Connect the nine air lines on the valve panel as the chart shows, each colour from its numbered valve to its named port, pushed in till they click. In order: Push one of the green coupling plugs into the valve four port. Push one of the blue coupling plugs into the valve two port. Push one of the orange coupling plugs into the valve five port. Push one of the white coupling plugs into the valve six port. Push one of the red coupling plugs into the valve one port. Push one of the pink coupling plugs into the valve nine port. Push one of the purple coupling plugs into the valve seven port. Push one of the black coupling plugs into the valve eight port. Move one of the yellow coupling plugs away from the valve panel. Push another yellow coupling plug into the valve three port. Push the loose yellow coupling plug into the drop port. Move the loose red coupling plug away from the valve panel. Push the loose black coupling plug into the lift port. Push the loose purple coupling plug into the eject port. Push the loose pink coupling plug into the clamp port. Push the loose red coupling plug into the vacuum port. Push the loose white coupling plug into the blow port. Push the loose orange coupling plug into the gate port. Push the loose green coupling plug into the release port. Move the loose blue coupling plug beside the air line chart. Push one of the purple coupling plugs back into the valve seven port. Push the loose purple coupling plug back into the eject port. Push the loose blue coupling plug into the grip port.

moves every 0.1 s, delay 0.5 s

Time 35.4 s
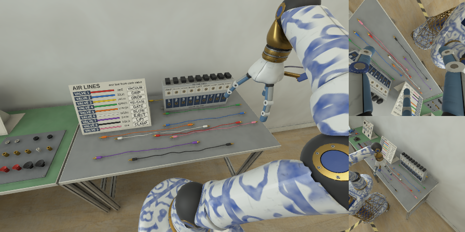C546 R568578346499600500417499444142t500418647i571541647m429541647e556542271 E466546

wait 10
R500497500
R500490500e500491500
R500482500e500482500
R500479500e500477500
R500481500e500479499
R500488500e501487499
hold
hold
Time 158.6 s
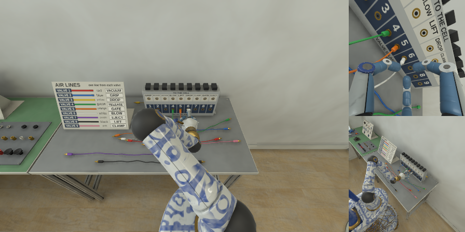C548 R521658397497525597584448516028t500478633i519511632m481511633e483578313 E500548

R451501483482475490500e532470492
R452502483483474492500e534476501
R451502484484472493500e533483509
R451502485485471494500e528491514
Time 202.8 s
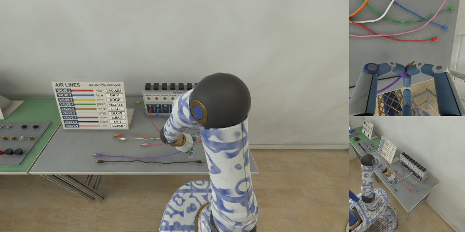C548 R526664348541586531587473459009t500486632i508505630m487508632e522539295 E500548

R499503539510479499500
R496503542513479499500
R494504545515480499500i498498500
R493506547515481499500
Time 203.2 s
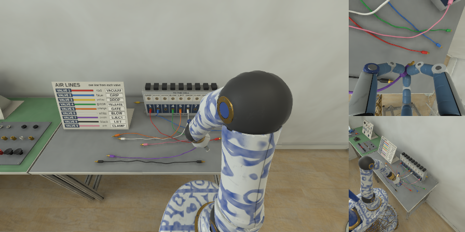C548 R540662355528587541596474489009t500486632i508504630m487507632e530536291 E500548

R494509549515483499500i499499501
R496512548512488499500
R497514546508493500500i500499501m510490490
R497511539505496500500
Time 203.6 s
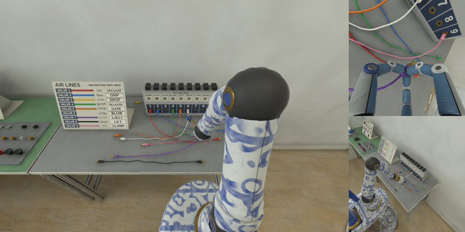C548 R541663372515580558594471516009t500486632i507504630m487507632e536540300 E500548

R498506532503499501500i501500502
R499502519502500501500
R499500508
Rt500508493m509491491
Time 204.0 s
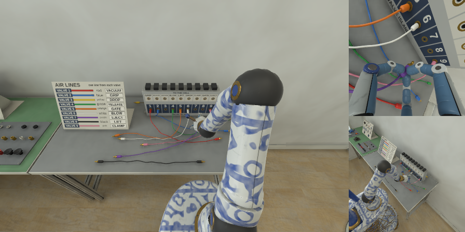C548 R539667391502568573588463531009t500486632i507504630m487507632e545549314 E500548

R499499501t500506495i501501501m507493493
hold
R498499506501499500500t500508494m508492492
R496497512501497500500i500500501m509491492
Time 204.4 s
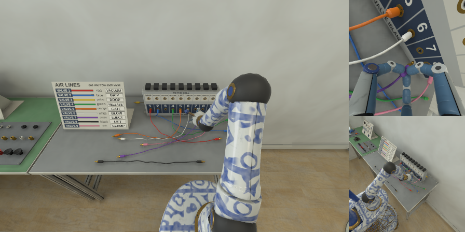C548 R539670404500565576587462532009t500486632i508504630m487507632e547556322 E500548

R496497516500496500500
R498498515500497500500
R499499513i499499500
R500499511
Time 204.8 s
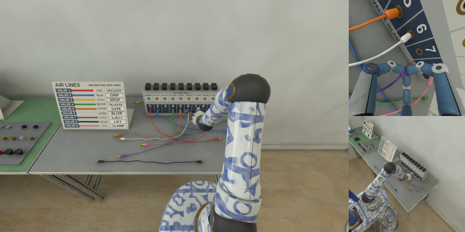C548 R539670405500565576587462532010t500486632i509505631m487507632e547556322 E500548

R500499509
R500498506
R500498506i495498496m510492492
R500498507t500509494i494497495m511491491
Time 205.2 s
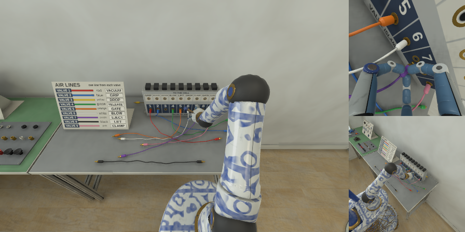C548 R537669410497564577585462536010t500486632i509505632m487507632e548558324 E500548

R500499506t500510493i493496494m513491490
Rm514491489
Rm513492490
hold
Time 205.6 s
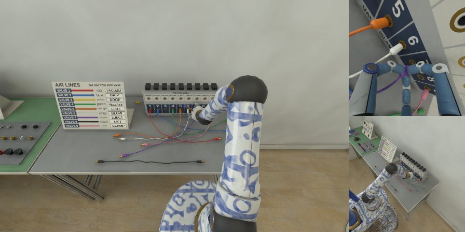C548 R537669414497564577585462536010t500486632i509505632m486506632e548559325 E500548

Rt499512492i494496496m515491488
R501501504505500500500t499512491i494495496m516491487
R502502504510500500500
R502502504511500500500m517491486
R501500504509500501500t500512492i489495492m517493488
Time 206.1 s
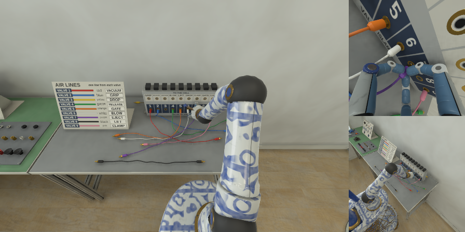C548 R537668415497564577585462536009t500486632i507504629m486506632e547559325 E500548

R500500505
R501500507502500500500
hold
hold
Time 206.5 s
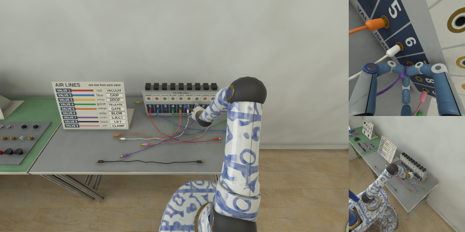C548 R537669416497558582585459533008t500486632i507503629m486506632e549561326 E500548

R500499504501500500500i492496496
hold
hold
Rt500510494i495498498m514493491
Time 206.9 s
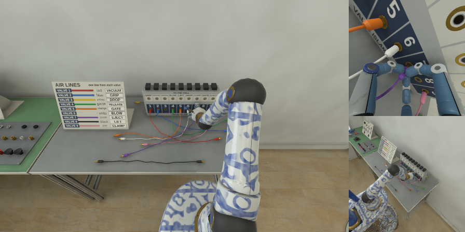C548 R537669417496553585585457531007t500486632i505502627m486507632e550563328 E500548

R501499503t500503497i503502502m506498496
R501499501t500497500i510506506m499502500
R500500499t500496500i511507506m498503500
R500501494505501500500t500495501m497503501
R499502490511502501500i506504503
R499503487515502501500i502502501m499500500
R499503487517502501500
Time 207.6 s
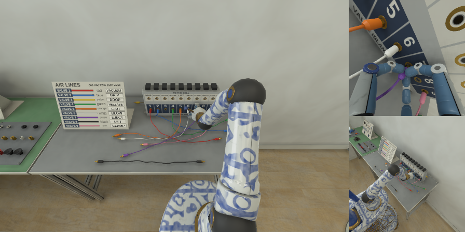C548 R538669417496553585585457531008t500486632i506503627m487507632e550563328 E500548

R499503486517502501500t500499500
R499503487517502501500i500499500
R499502491512502500500
hold
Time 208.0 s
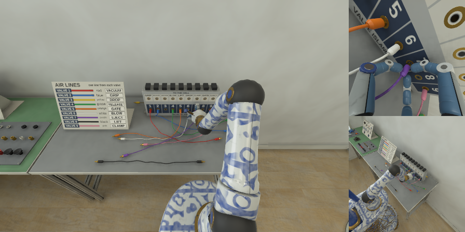C548 R537669414497544590586455525021t500481633i516509633m484510632e551565329 E500548

R500500498t500501500
hold
Rt500502500i498499500m501500500
Rt500505500i495498500m504498500
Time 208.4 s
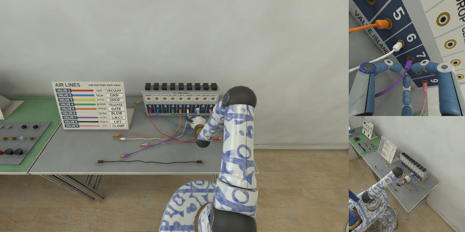C548 R537670409499523597587452512022t500480633i516509633m484509632e552575335 E500548

Ri495498500
Rt500505500i495498500m504498500
Rt500504500i495497500m504498500
Rt500504500i495497500m504498500
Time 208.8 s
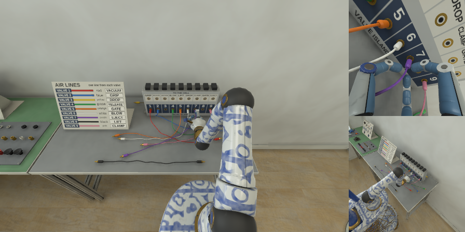C548 R537669408500521598587451510021t500481633i516509633m484509632e552577337 E500548

Rt500504500i495497499m504498500
Rt500505500i495497499m504497500
Rt500505500i495497500m504497500
Rt500505500m504497500
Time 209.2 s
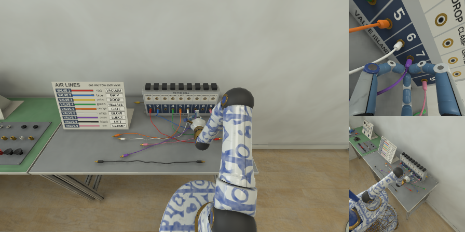C548 R537669408500521598587451510011t500487633i511507633m488507632e552577337 E500548

Rt500501499i495497499m501499499
Rt500509494i490494491m511493491
Rt500517486i480488478m522487479
Rt500524478i473484464m529483466
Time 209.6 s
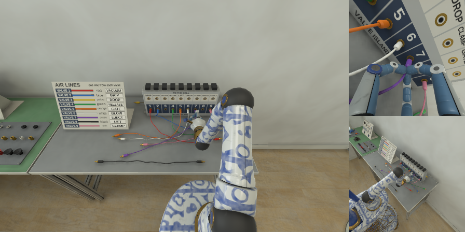C548 R537669408500521598587451510001t500491633i506504633m492505633e552577337 E500548

hold
hold
R500500501
R500500504
R500499507
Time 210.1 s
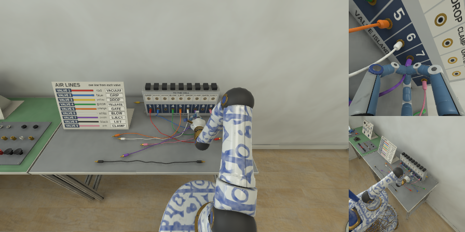C548 R537669408500521598587451510000t500493633i504502633m493505633e552577337 E500548

R500499509
R500499511
R500499513
R500499514
R500499516
R500499515i473484466
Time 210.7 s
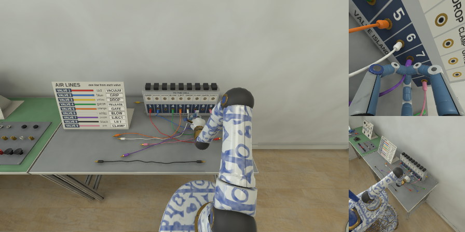C548 R537669410500521598587451510000t500493632i504503633m492505633e552577337 E500548

R500499514m528483468
hold
Rt500523480
hold
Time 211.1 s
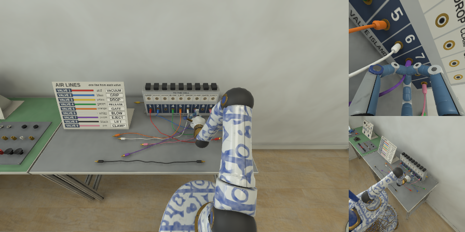C548 R537669412500521598587451510000t500493632i504503633m492505632e551577337 E500548

hold
R500500508t500517485i479487475m523486476
R500500503t500502494i495496490m508495491
R499500501t500489500i511506499m493504499
R499499499t500486502i515509501m489506501
R499499497t500484505i517510504m488508504
R499499494t500489502i509505502
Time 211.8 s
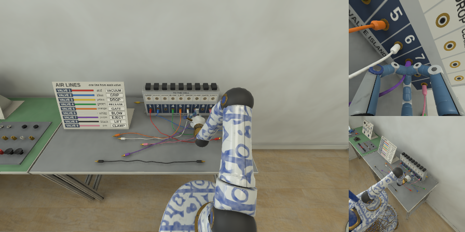C548 R537669413500521598587451511000t500493632i503503632m492505632e551577338 E500548

R500493490i502501501m497502501
R500483484m500499500
R500475474499502501500m501499500
R498472464497505502500t500501500
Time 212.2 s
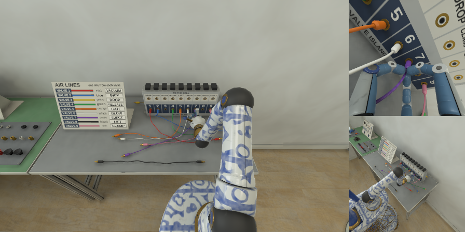C548 R537669411500521598587451510012t500485631i511506630m488507630e551577336 E500548

R495477457492511506500t500504500
R493486454487518510500t500504500
R492495455483522512500t500503500
R491501460481524513500t500502500
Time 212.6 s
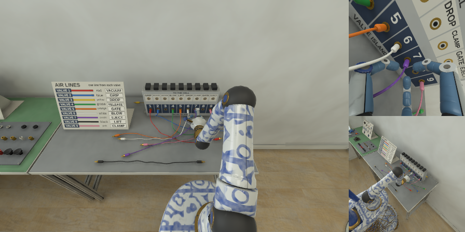C548 R537666407500521598587451510031t500474633i519511633m480511632e551573334 E500548

R491504465482523513500
R491504466484522513500
R491504467485521512500
R492504468486521511500
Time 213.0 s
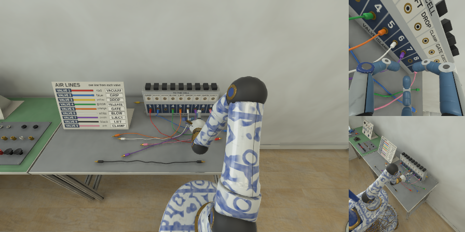C548 R535657390512531594591459502028t500477633i519511633m481511632e548559324 E500548

R491504469487523510500
R492504469487525509500
R491504469487526507500
R491505469487527506500
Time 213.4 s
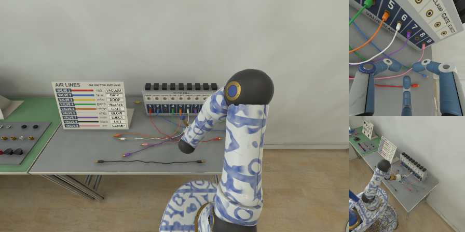C548 R533658374531556577595475480027t500479633i518511633m481511632e541548313 E500548

R491505468488528505500
R491506467489530504500e500509514
R491507468491529502500
R492509471493527501500
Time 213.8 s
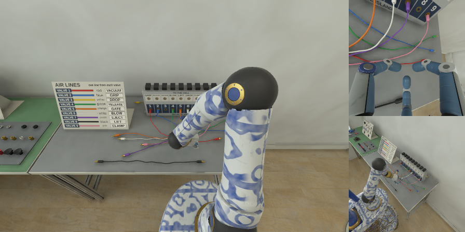C548 R530660360543573553587482454027t500479633i518511633m481511632e537544307 E500548

R494513477495520501500
R497517486496513501500
R499513494498506500500
R499506498
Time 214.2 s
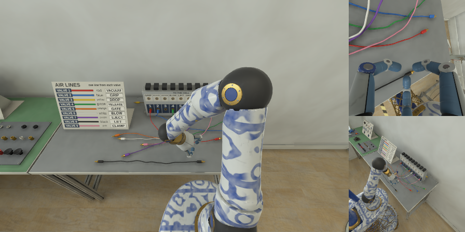C548 R527663346552583522565479427027t500479633i518511633m481511632e536545309 E500548

hold
R500500500
hold
R506504500
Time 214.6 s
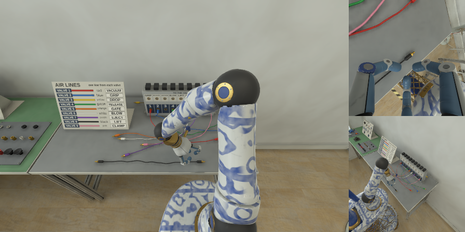C548 R524668336554584501542474413027t500479633i518511633m481511632e535550316 E500548

R514510499
R519514499499500500500
R521516499499499500500
R519518499
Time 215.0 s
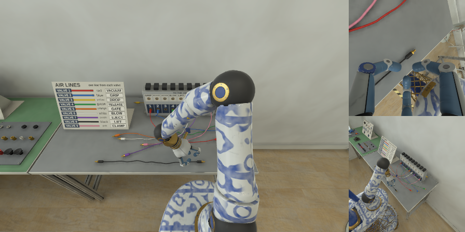C548 R524669335554584499540473412027t500479633i518511633m481511632e534551317 E500548

R517520499
R511519499
R505516500
R502510500
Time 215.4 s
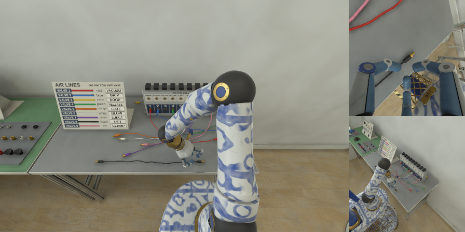C548 R529673335555584499540473413027t500479633i518511633m481511632e535552319 E500548

R500504500
hold
hold
R500501499t500504500i496498500m504498500
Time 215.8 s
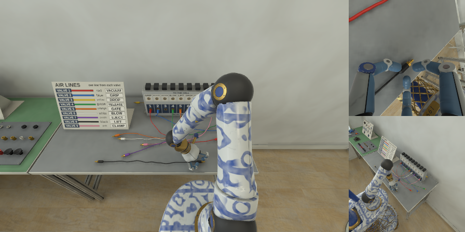C548 R536681335554584499541472413027t500479633i518511633m481511632e537556323 E500548

Rt500505500m509495500
R500502499i495497500m504498500
Rt500504500i495497500m504497500
Rt500504500i495497500m503498500
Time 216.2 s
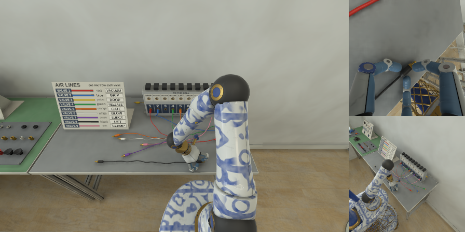C548 R536684335554584499541473413027t500479633i518511633m481511632e536558325 E500548

Rt500500499i499500499m501499499
Rt500502498i495498497m504498497
Rt500503497i495498496
Rt500503498
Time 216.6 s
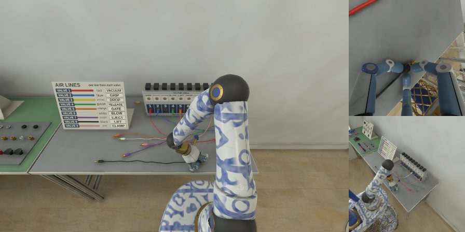C548 R536684335554584499541473413016t500483633i514508633m487508633e536558325 E500548

Ri498499499
Rm504497497
Rt500503498i498499500m505496496
hold
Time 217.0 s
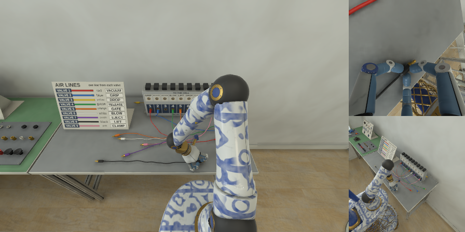C548 R536684335555584499541473413014t500484632i513507632m488507632e536558325 E500548

Rt500505497i497498499m506495495
hold
Ri496498499m507494494
hold
R499499500t500507495i496498499m509493492
R495490500499500500500i496498499m509492492
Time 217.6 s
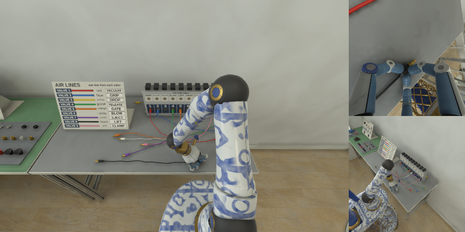C548 R536684334554584499541473413011t500484632i511506630m489507632e536559325 E500548

R491479501498499500500m509492491
R500469502498493501500t500506496i498499501m507493493
R514465503497487502500t500507496i497498500m509492492e519470466
R527469503495482503500t500508495i496498499m510491491
R535477504494480503500t500509494i495497498m511490489
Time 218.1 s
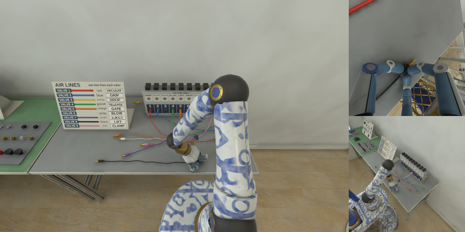C548 R536684334555584499541472413010t500485632i509505629m489507632e536558325 E500548

R538482505494480503500
R537484507495480504500t500509493
R532486512497478505500
R525489517499476505500
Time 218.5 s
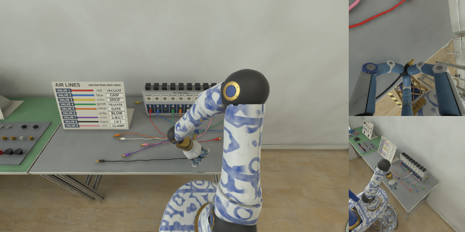C548 R538671336552585503552471420010t500484632i509505630m489507632e540549315 E500548

R514493524501476505500
R506497529504475504500t500509494i498498500m510490490
R499500533507475502500t500510493i497498499m511489488
R496501535510476501500
